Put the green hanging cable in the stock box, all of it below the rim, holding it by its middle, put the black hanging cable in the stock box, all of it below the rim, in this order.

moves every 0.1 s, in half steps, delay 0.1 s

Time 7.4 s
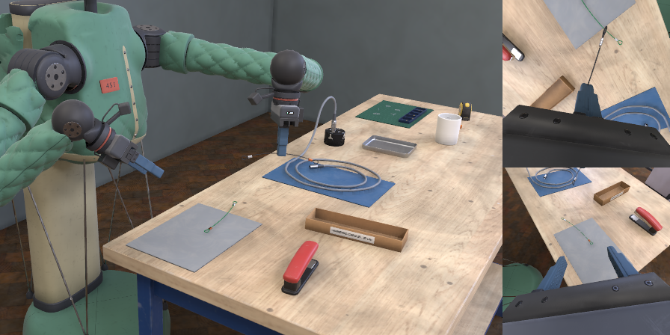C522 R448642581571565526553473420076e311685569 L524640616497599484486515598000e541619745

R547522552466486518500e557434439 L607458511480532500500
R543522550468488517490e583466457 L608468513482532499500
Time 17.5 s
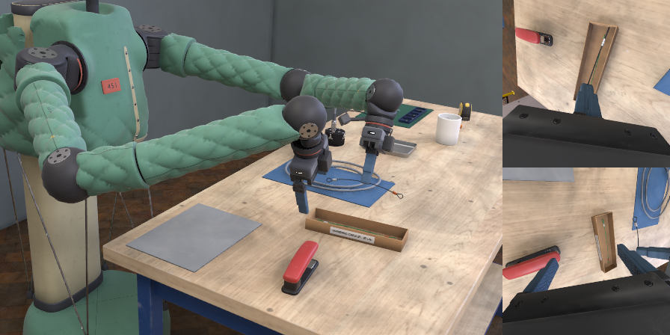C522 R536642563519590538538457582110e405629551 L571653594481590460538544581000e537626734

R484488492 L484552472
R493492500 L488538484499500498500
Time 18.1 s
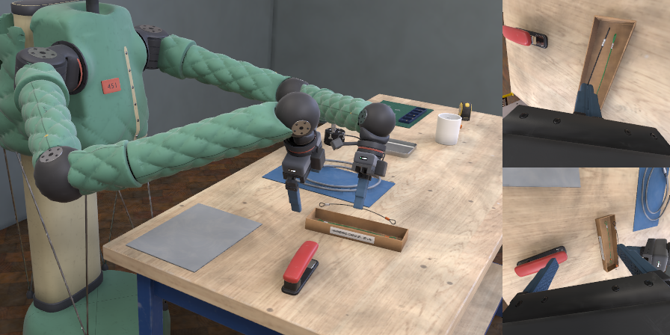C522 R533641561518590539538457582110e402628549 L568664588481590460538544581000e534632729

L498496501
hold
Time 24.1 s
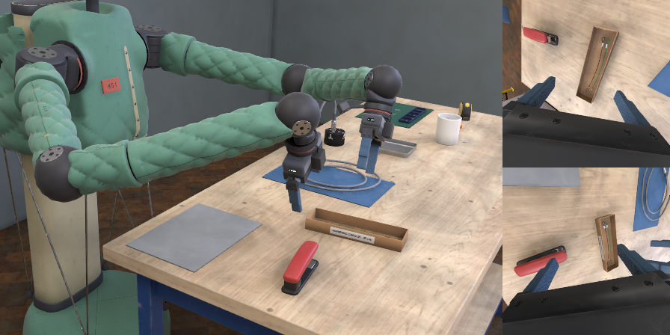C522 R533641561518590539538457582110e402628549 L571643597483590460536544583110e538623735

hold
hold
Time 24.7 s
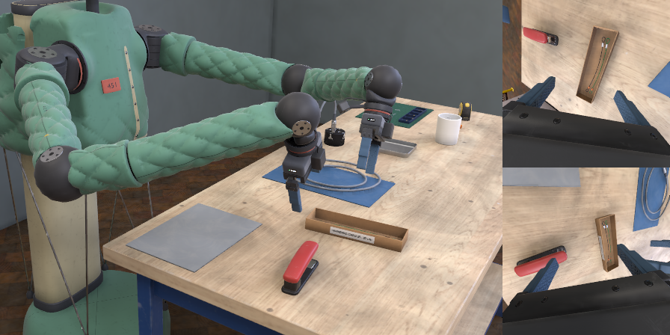C522 R533641561518590539538457582110e402628549 L571643597483590460536544583110e538623735

hold
hold
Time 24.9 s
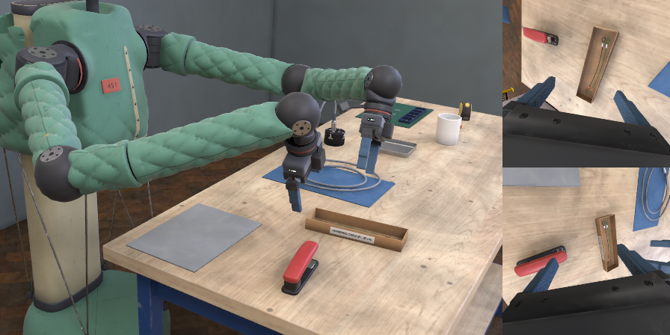C522 R533641561518590539538457582110e402628549 L571643597483590460536544583110e538623735

hold
hold
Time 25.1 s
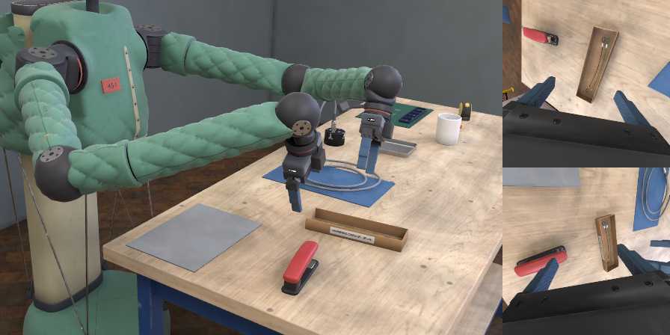C522 R533641561518590539538457582110e402628549 L571643597483590460536544583110e538623735

hold
hold
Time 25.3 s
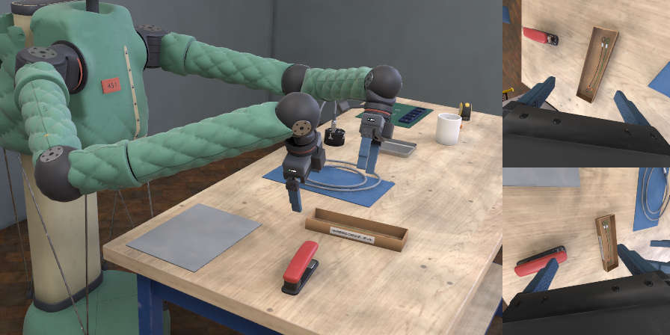C522 R533641561518590539538457582110e402628549 L571643597483590460536544583110e538623735

hold
hold
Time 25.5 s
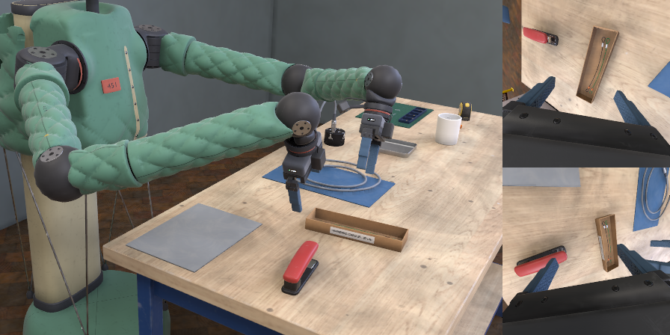C522 R533641561518590539538457582110e402628549 L571643597483590460536544583110e538623735

hold
hold
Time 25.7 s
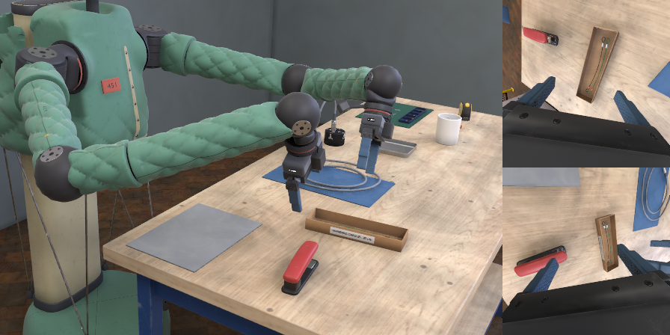C522 R533641561518590539538457582110e402628549 L571643597483590460536544583110e538623735

done
